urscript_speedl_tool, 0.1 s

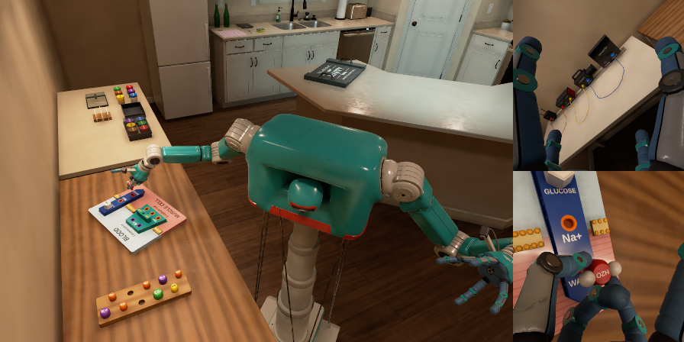R -544 950 1239, -62 78 5, 8 0 100, 22, tips 0 -18 123, 94 0 110, 0 17 124, 17 0 79. L 502 651 502, -91 14 -38, -38 3 92, 126, tips 0 73 123, 73 0 123, 0 -73 123, -73 0 123. Base. Camera 1904, 2 57 82, 100 -3 0

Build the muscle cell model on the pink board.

speedl(in_tool([-0.019, 0.000, 0.024, 0.00, 0.00, 0.00]), a=5) # right
rq_move(241) # right
set_thumb([0.000, 0.000, 0.000]) # right
set_index([0.000, 0.000, 0.000]) # right
set_middle([0.000, 0.000, 0.000]) # right
set_ring([0.000, 0.000, 0.000]) # right
speedl(in_tool([0.000, 0.000, 0.000, 0.00, 0.00, 0.00]), a=5) # left
rq_move(0) # left
set_thumb([0.000, 0.000, 0.000]) # left
set_index([0.000, 0.000, 0.000]) # left
set_middle([0.000, 0.000, 0.000]) # left
set_ring([0.000, 0.000, 0.000]) # left
set_base([0.000, 0.000, 0.00])
